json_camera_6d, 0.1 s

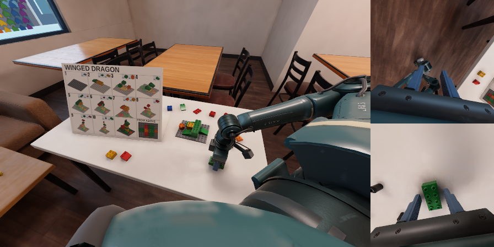R 135 160 538, 0 72 69, -39 64 -67, 54. L -431 194 171, 0 72 69, 10 -69 72, 40. Base. Head -30 44. Camera 505, 0 -72 -69
{"right": {"position": [0.135, 0.160, 0.538], "rotation": [0.922, 0.267, -0.280, -0.387, 0.636, -0.667], "gripper": 0.054}, "left": {"position": [-0.431, 0.194, 0.171], "rotation": [-0.995, -0.064, 0.070, 0.095, -0.687, 0.721], "gripper": 0.040}, "base": [0.000, 0.000, 0.000], "head": [-0.522, 0.760]}

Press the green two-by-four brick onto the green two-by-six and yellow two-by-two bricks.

{"right": {"position": [0.135, 0.160, 0.538], "rotation": [0.922, 0.268, -0.280, -0.387, 0.636, -0.667], "gripper": 0.015}, "left": {"position": [-0.431, 0.194, 0.171], "rotation": [-0.995, -0.064, 0.070, 0.095, -0.687, 0.721], "gripper": 0.040}, "base": [0.000, 0.000, 0.000], "head": [-0.521, 0.760]}
